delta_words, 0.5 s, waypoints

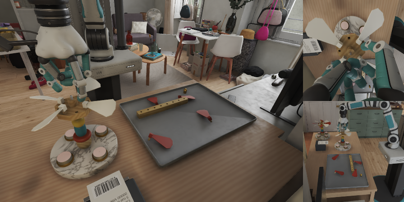R -193 206 356, -1 100 0, 48 0 88, 25, tips 0 29 98, 40 -13 147, 5 -15 115, -4 -17 114, -42 -14 148. Base. Camera 431, 2 56 83, 100 -3 0

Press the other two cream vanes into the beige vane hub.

R right 6 near 10 cw 58 open 6t500499502i498501500m483498480r517499482l505501499 B500500500
